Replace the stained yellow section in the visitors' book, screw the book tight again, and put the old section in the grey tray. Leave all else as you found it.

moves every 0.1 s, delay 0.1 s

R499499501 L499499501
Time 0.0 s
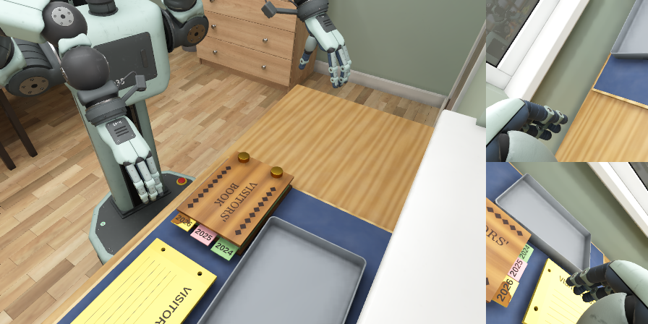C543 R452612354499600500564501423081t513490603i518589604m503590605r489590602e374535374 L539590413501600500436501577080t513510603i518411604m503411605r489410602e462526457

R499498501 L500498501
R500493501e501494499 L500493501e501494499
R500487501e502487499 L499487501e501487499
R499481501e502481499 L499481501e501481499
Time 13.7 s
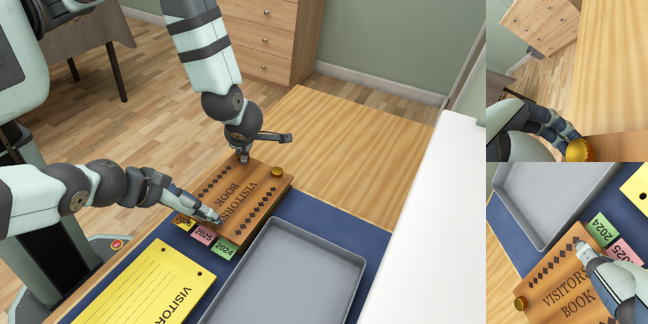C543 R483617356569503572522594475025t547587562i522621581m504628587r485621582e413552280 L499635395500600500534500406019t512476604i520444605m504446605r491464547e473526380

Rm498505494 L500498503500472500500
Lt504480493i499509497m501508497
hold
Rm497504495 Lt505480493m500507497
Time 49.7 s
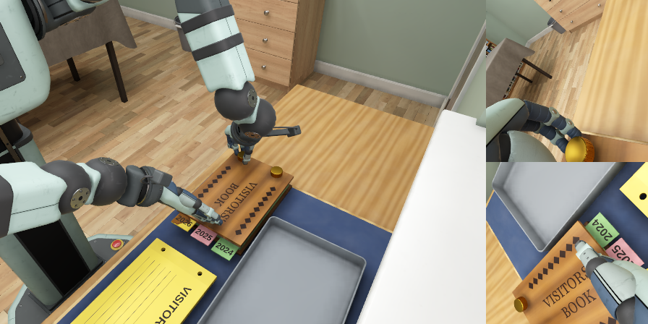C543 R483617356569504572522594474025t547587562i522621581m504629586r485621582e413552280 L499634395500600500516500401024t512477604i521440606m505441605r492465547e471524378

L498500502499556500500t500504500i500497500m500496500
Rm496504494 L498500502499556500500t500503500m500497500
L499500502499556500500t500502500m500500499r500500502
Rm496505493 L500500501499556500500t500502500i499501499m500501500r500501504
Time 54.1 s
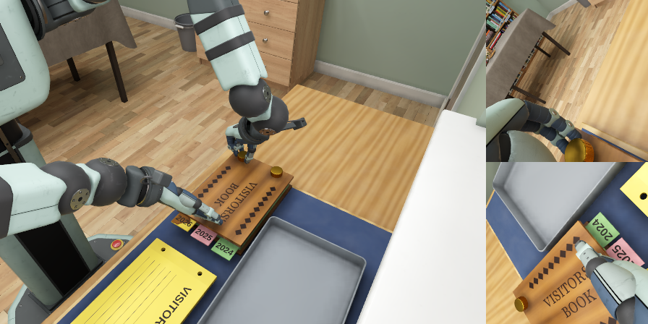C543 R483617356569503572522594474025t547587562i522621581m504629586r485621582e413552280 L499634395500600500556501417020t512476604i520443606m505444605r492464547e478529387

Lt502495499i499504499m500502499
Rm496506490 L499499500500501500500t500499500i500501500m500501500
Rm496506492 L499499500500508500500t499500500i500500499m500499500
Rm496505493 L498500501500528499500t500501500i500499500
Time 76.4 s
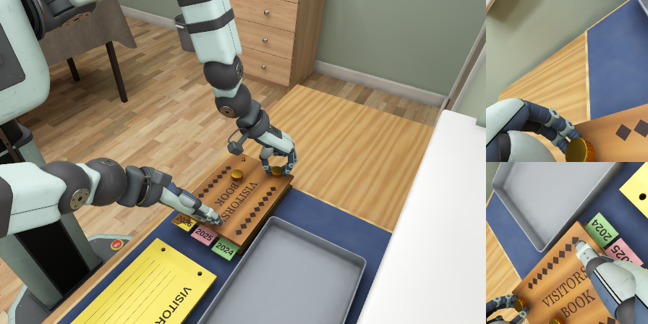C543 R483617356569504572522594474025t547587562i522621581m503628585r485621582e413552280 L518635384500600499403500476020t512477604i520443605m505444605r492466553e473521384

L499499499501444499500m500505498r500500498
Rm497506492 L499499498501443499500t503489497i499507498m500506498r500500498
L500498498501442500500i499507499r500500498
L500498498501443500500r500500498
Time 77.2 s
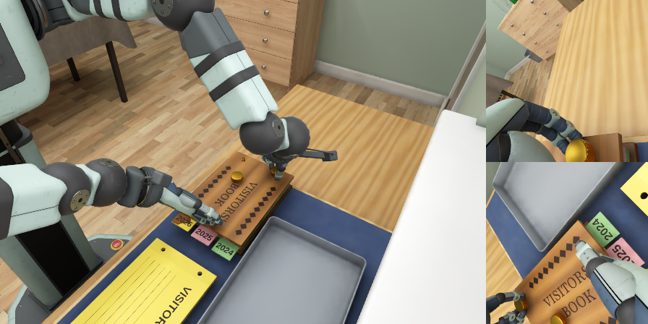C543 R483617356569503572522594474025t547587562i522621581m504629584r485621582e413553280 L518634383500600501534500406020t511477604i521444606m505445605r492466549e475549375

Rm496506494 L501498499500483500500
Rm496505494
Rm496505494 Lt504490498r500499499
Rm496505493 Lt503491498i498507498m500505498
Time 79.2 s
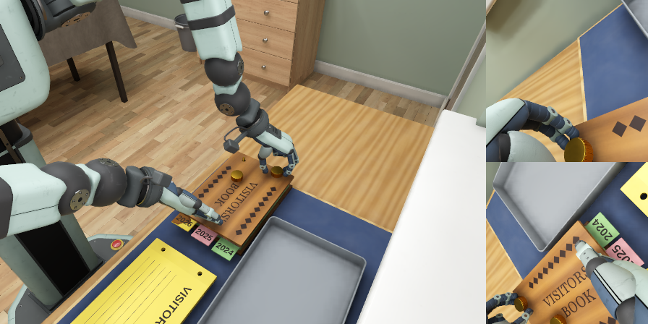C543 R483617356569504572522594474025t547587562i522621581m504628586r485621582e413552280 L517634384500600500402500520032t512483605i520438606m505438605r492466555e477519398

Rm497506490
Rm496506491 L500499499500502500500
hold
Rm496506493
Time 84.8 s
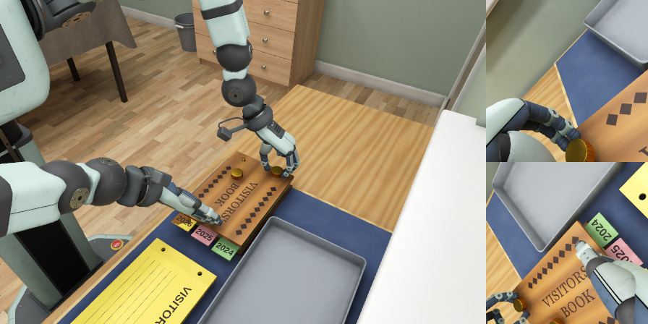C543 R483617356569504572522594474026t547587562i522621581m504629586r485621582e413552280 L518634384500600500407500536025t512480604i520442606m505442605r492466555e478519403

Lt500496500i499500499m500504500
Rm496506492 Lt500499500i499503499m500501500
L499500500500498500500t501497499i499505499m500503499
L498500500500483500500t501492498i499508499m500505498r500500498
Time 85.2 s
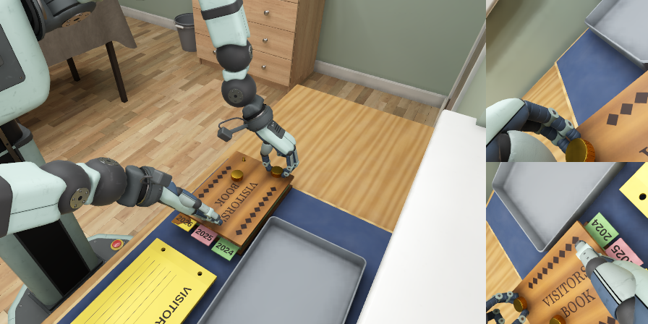C543 R483616356569504572522594474026t547587562i522621581m504629586r485621582e413552280 L518634385500600499406500534022t512478604i520442605m505443606r492466555e478519403

L497500500501466501500t501489497i499509498m500507497
L497500499501456501500r500500497
L498500499501451500500
L498499499501448499500r500500498
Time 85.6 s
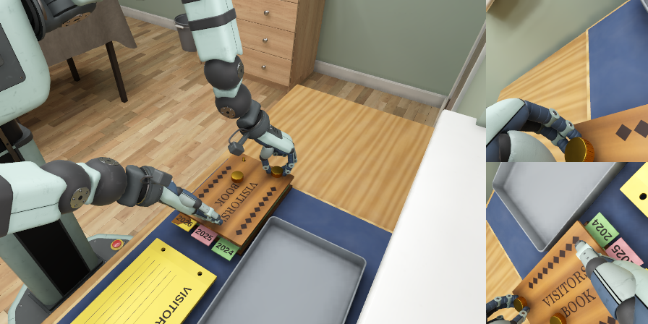C543 R483616356569504572522594474026t547587562i522621581m504629586r485621582e413552280 L518635384499600499403499476020t512476604i520443605m506444605r492466552e476521390

L498499498501445499500r500500498
Rm496505492 L499499498501443500500r500500498
L499499498501442500500
L500499498501443500500m499505498r500500498
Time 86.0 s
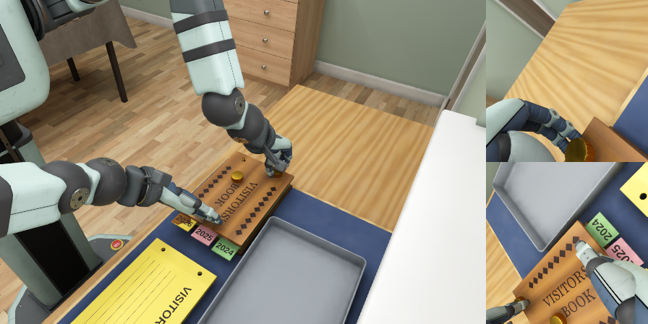C543 R483616356569504572522594474026t547587562i522621581m504629586r485621582e413552280 L517634384500600500452500412020t511477604i520444605m506445605r492466550e475530381

Rm496505492 L500499499501443500500
Rm496504493 L500499499501444500500
Rm497505491 L500499500501447500500t504490497r500499499
Rm497505491 L500499499500452500500e495545488
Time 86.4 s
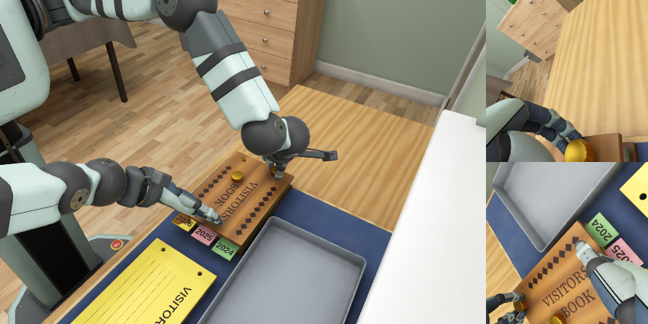C543 R483617356569504572522594474025t547587562i522621581m504628587r485621582e413552280 L518634383500600501540501408020t511477604i520444605m505445605r492466548e476548376

Rm497505490 L500499498500469500500
L500498499500489500500
Rm496506488 Lt503491498r500499499
Rm496507487
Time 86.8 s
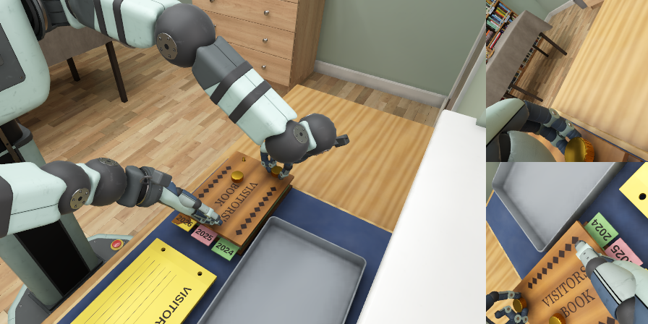C543 R483617356569504572522594474025t547587562i522621581m504628583r485621582e413552280 L518634383500600501557500418020t512476603i520443606m505444605r492465548e475555374

Rm496505493 Lt502493499i499507499m500504499
Rm496505495 Lt501497500i500503500m500502500
L500499501500504500500t500501500i500500499m500500499r500501501
Rm496505496 L499499502500522500500i500500499m500500499
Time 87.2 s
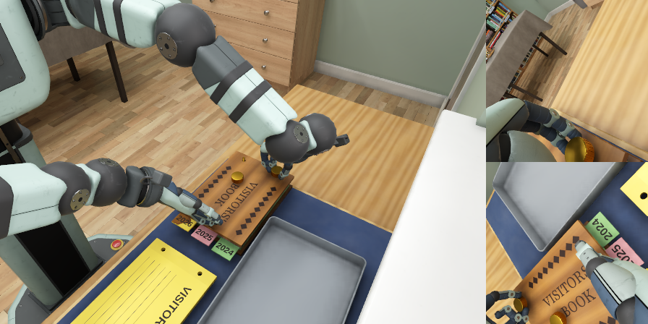C543 R483617356569504572522594474025t547587562i522621581m504629583r485621582e413552280 L518634383500600501556500417021t512477604i521442606m505443605r492465547e475554374

L499499502500542500500i500499500m500499500
Rm496505495 L498498501499554500500t500501499m500499500e501452507
L498498500499557500500t500503500i500498500m500497500
Rm497505495 L498499501499557500500t500503500i500498500m500497500
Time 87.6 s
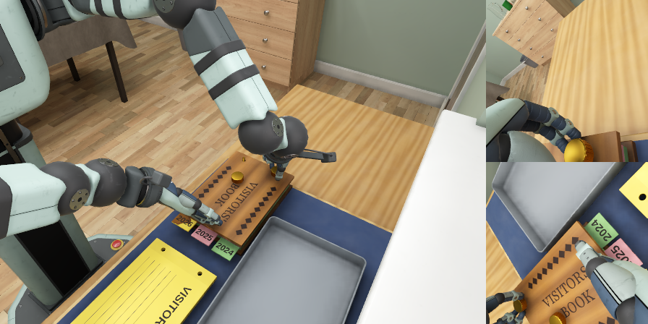C543 R483617356569504572522594474025t547587562i522621581m503629585r485621582e413552280 L518634383500600500488500401025t512479603i521440606m504441605r492465548e475536377

L498500501499557500500t500502500m500498500
L499500502500557500500i499498500r500500501
Rm496505493 L499500502500556500500t500501501i499499500m500499500r500501504
L499500502499554500500t500502501m501499500r500501505
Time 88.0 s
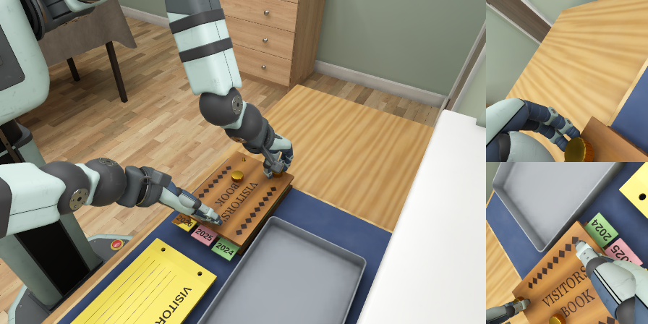C543 R483617356569504572522594474025t547587562i522621581m504629586r485621582e413552280 L517634384500600501418500443029t512481604i520438606m504439605r492466550e473524382

L500499502499552500500r500500505
L501499502499550499500
L501499501499547499500r500500502
L502499501499542499500
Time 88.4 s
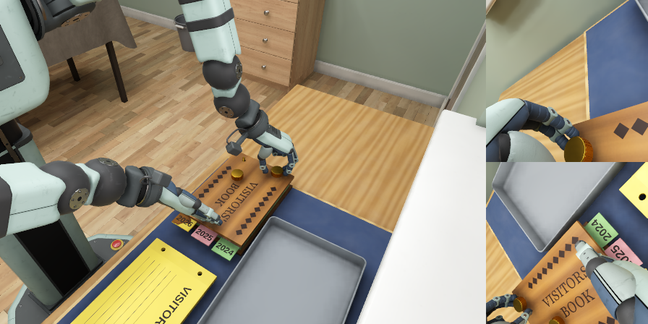C543 R483617356569504572522594474025t547587562i522621581m504629586r485621582e413552280 L517634384500600500402500521031t512482604i520438606m505439605r492466555e476519396

L502499500499526499500
Lt501501500
Rm496504493
hold
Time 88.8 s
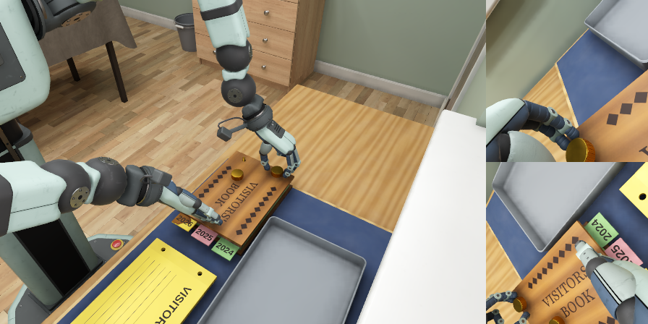C543 R483617356569504572522594474025t547587562i522621581m504629586r485621582e413552280 L518634384501600500407501535032t513483604i520438606m505439605r492466555e478519401

hold
Rm497506492 Li500502499
Rm497507491 Lt500496500i500505499m500503500
L498500501t500495500i500505500m500505500
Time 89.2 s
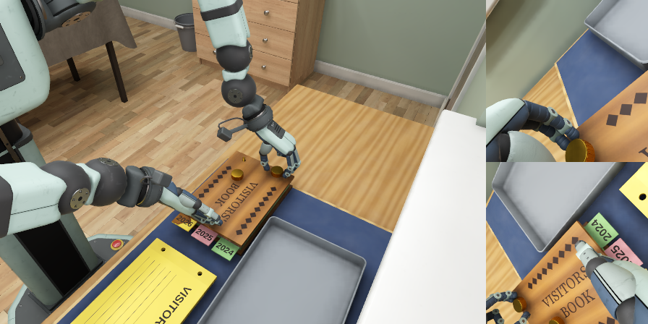C543 R483617356569504572522594474025t547587562i522621581m504629584r485621582e413552280 L518634385501600500406501535030t513482604i520440605m505439605r492466555e478519402

hold
L499500500t500496500i500499500m500505500
L499500500500499501500t500499500i500502500m500501500
Rm496506493 L498500500500496501500t500495499i500504499m500502499r500500499
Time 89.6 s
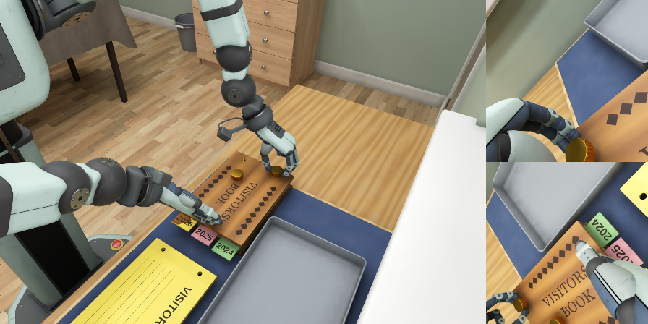C543 R483617356569504572522594474026t547587562i522621581m504629584r485621582e413552280 L518634385500600499406500535023t513478605i520441605m505443605r492466555e478519402

L498500500501481500500t500491498i499506499m500504498r500500497
Rm496505494 L498500499501465500500t501490497i499507498m500505498
Rm496503497 L498499499501454500500m500505498r500500498
L498499499501449500500r500500498
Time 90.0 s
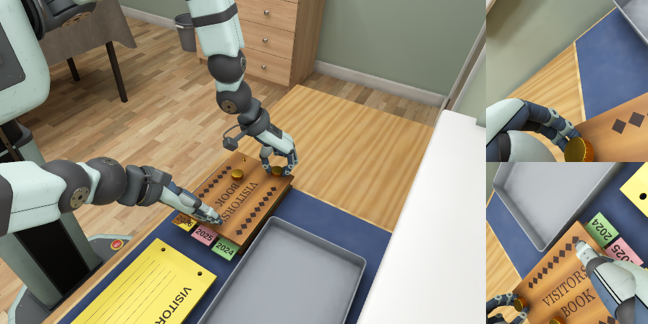C543 R483616356569504572522594474026t547587562i522621581m504629586r485621582e413552280 L517635384500600500400500492020t512475604i520442605m506443605r492466552e476520391

L498499499501446500500r500500498
Rm497503496 L499498499501444499500r500500498
Rm497503496 L499498498501443499500r500500498
L500498498501442500500
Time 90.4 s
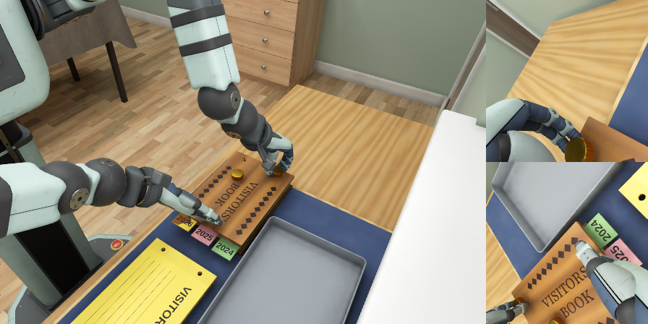C543 R483617356570504572521594474025t547587562i522621581m504628587r485621582e413552280 L517634384500600500438500422020t512476604i520442605m506443605r492466550e474527381

Rm497504494 L500498499501443500500t502492498r500499498
L500499499501443500500t503491498
Rm497505494 L501499500501444500500
L501499501500446500500r499499499
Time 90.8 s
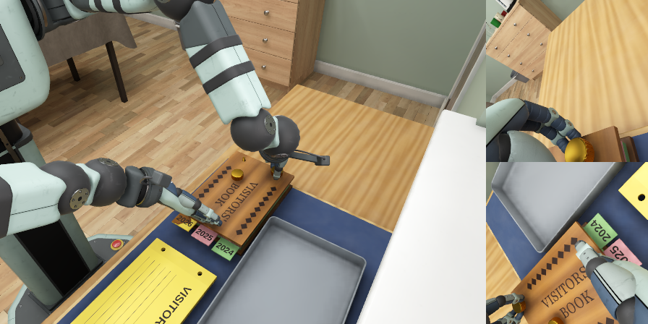C543 R483617356570504572521594474025t547587562i522621581m504628587r485621582e413552280 L518634383500600501527501404020t512477604i520443605m506444604r492465548e475543376

Re500502500 L500499499500455499500e497540493
L500498499500474500500
Rm497503495
Rm496503495
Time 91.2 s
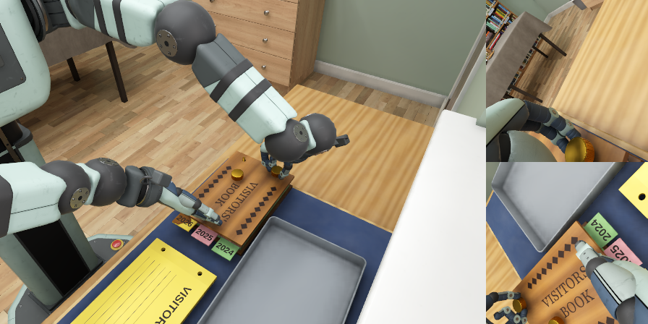C543 R483617356570504572521594474025t547587562i522621581m504628587r485621582e413552280 L518634383500600501557501418020t513476604i520442605m506443605r491464547e475554374

Rm496505493
Rm496505494 Lt501494498i499505499m500503499
Rm496506493 Lt500499500i500501500m500501500
L499499501500508499500t500501500i500499500m500499500
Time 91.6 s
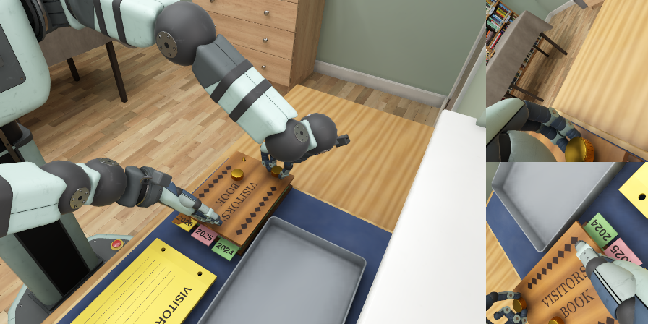C543 R483617356569504572522594474025t547587562i522621581m504629586r485621582e413552280 L518634383500600501557501418021t513476604i520441605m506443605r491464547e475554374

L498499502500529500500t500501500
Rm496506492 L498498502500548500500t500501500
L497498501499557500500t500501500i500499500m500499500e499452507
L497499501499558500500t500503500i500497500m500497500
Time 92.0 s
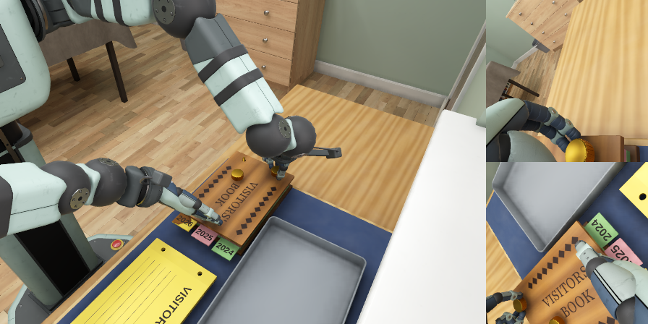C543 R483616356569504572522594474025t547587562i522621581m504629586r485621582e413552280 L518634383500600501501501400024t513478604i520440605m506442605r491464547e475538377

Rm496505492 L498500501499557500500t500502500i500498500
L499501502499556500500t500503500r500501502
L499500502499557500500r500501504
L499500502499556499500t500502500r501502505
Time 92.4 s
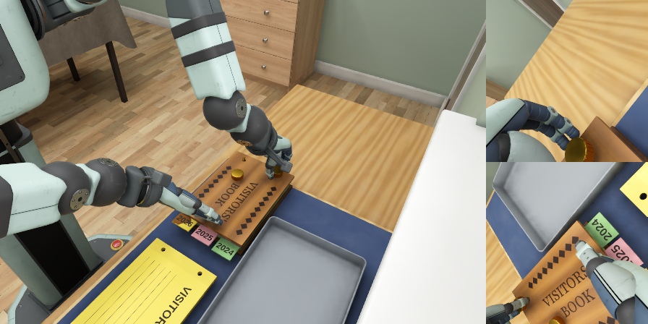C543 R483617356569504572522594474025t547587562i522621581m504628587r485621582e413552281 L517634384499600500426500433029t513481604i521438605m506439605r491465549e473525381

L499500502499554499500t500502500r501501505
L500499502499551500500r500500504
L501499501499549500500
Rm496506491 L501499500499546499500
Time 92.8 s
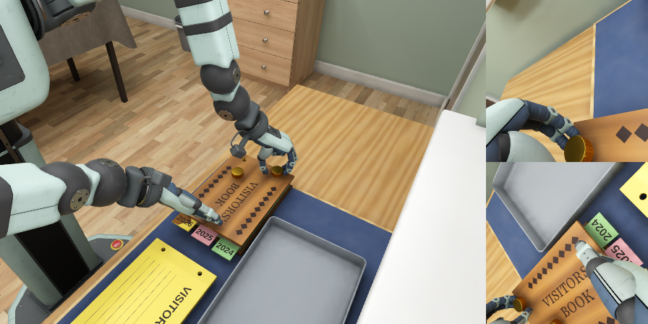C543 R483617356569504572522594474025t547587562i522621581m504628587r485621582e413552280 L517634384499600500400499503031t513482604i521438605m506439605r491466554e476519393

L501499500499536499500
Rm496506490 L501499500499518499500i499500500r500500501
Rm496506490
Rm496505490
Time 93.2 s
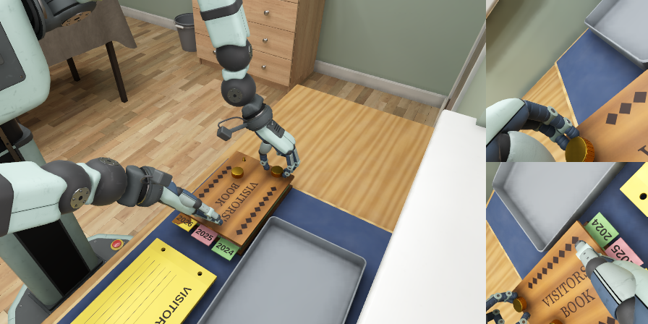C543 R483617356569504572522594474025t547587562i522621581m504629586r485621582e413552281 L518634385500600499407501536031t513483604i520438605m506439605r491466555e478519401

Rm496506489
Rm496507487 Lt500497500i500503500m500503500
Rm496508487 Lt500496500i500505500m500504500
Rm496505492 Lm500504500
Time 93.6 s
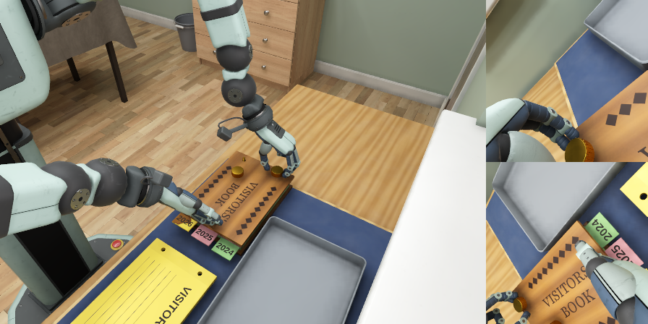C543 R483617356569504572522594474025t547587562i522621581m504629583r485621582e413552281 L518634385500600499406501535027t513480604i520440605m506441605r491466555e478519401

Rm496505493 L499499500501499500500t500497500i501500500m500504500
Lt500497500i500499500m500504500
Rm496506494 Lm499500500
Rm496506495 L498500499500490500500t500499500i500502500m500501500
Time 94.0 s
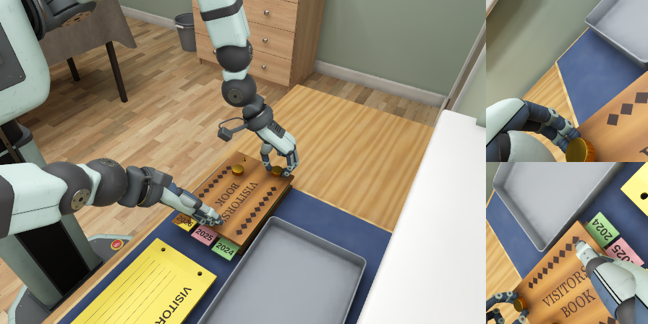C543 R483617356569503572522594474025t547587562i522621581m504628583r485621582e413552281 L518634385500600500406500534023t513478604i520440605m505443605r491466555e478519400

L497500499500472500500t500496499i500505499m500503499r500500498
L497500499500459500500t501495499m500504499
Rm496505494 L498500499501452500500t501494499i499505499m500505498r500500497
L498499498501447500500t501493498i499505499m500506498
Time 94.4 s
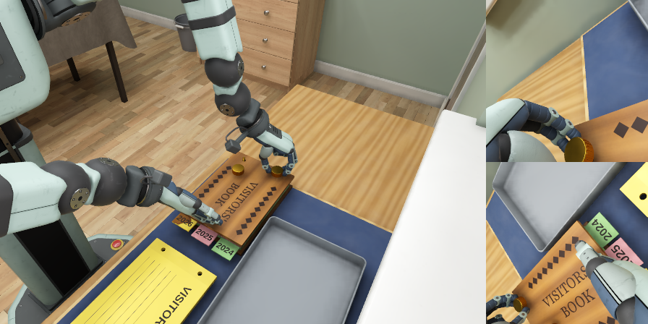C543 R483617356569504572522594474025t547587562i522621581m504629585r485621582e413552281 L518634384500600500402500483021t512476604i520442605m505443605r491466553e475520389

Rm496506492 L498499498501444500500t502491498i499506499m500506498r500500498
Rm496506493 L499499498501443500500r500500498
L500498498501443500500r500500498
Rm496505494 L500498498501442500500r500500498
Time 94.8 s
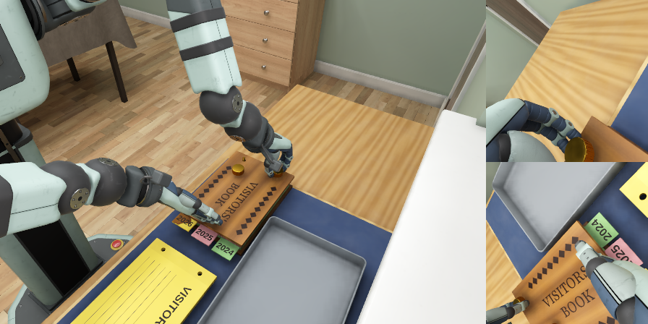C543 R483616356569504572522594474026t547587562i522621581m504629586r485621582e413552281 L517634384500600500446500416020t512476604i520442605m506444605r491466551e474528380

Rm496505492 L500498498501442500500r500499498
Rm496504493 L500498499501443500500
Rm496503495 L501499500501443500500r500499498
Rm496505492 L501499499500445499500e498549489
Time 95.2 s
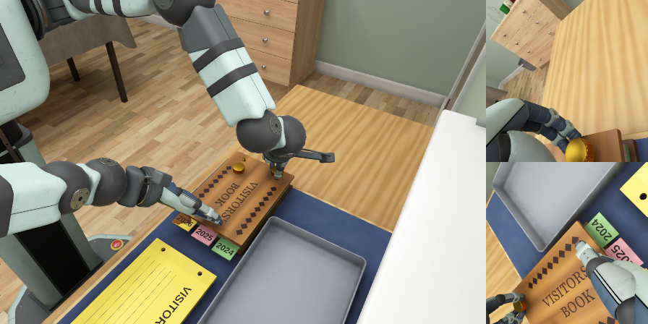C543 R483617356569504572522594474025t547587562i522621581m504628587r485621582e413552281 L518634383499600501527501404020t511477604i520443605m505444605r491465548e475546375

Rm496506491 L500498498500464499500t503490497r500499498
L500498499500486500500
Rm496506490 L500498500
Rm496506490
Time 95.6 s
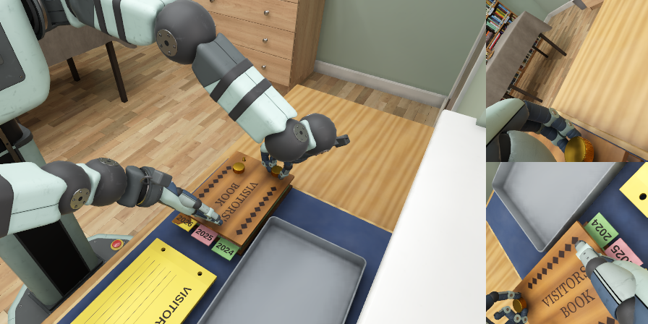C543 R483617356569504572522594474025t547587562i522621581m504628587r485621582e413552281 L518634383500600501557501418020t512475604i520442606m506444605r491464547e475554374

Rm496506490 Lt502493498
Rm496506490 Lt501497499i499502499m500502499
Rm496506489 L500498500500503500500t500501500i500499500m500499500
Rm496506489 L499498501499520500500
Rm496505489 L498498501499542500500t500501500e500461502
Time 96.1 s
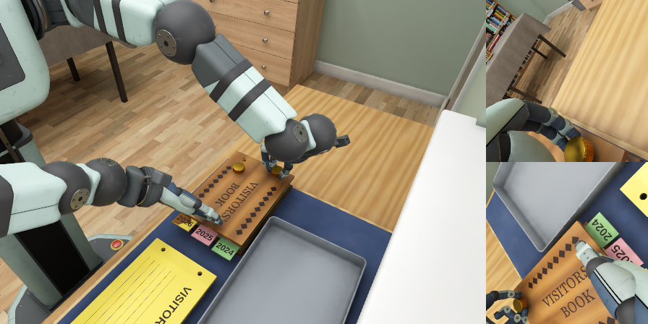C543 R483617356569504572522594474025t547587562i522621581m504629586r485621582e413552281 L518634383500600500547500412023t512477604i520440606m505442606r491464547e475551374

L497498501500554500500t500501500i500499500m500499500
Rm496505489 L497499500500557500500t500502500i500498500m500498500
Rm496506489 L498499501499557500500t500503500i500496500m500496500
Rm496506492 L498500502499557500500i500498500
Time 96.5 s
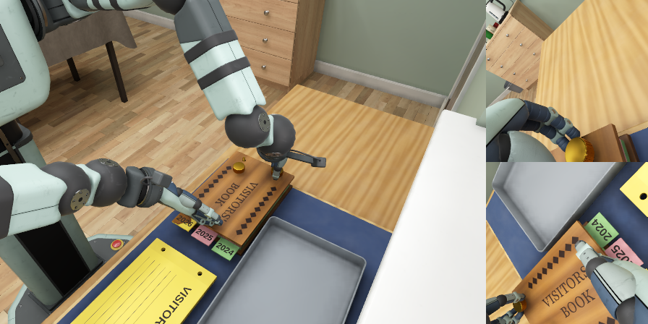C543 R483617356569503572522594474025t547587562i522621581m503628582r485621582e413552281 L518634383500600500467500406027t512478604i521438606m505439606r491464547e473531377

L498500503499556500500t500502500r500500501
Rm497506494 L499500502499556499500t500502501i500501500r500501504
Rm497506494 L499500502499555499500t500503501r500501504
Rm497506495 L500499502499553500500m500501500r500501504
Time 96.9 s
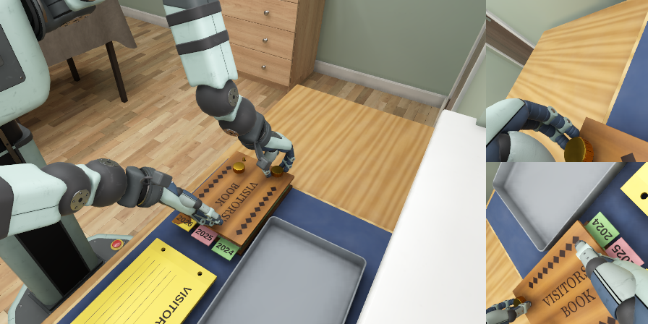C543 R483617356569503572522594474025t547587562i522621581m503629583r485621582e413552280 L517634384500600500408500461031t512481604i521437606m505438606r491465550e473521383

L501499501499550500500m500501499r500501504
Rm497505494 L501499501499547499500i499501500r500501504e510495534
Rm497505494 L502499501499541499500r500501503
L501499500500525499500
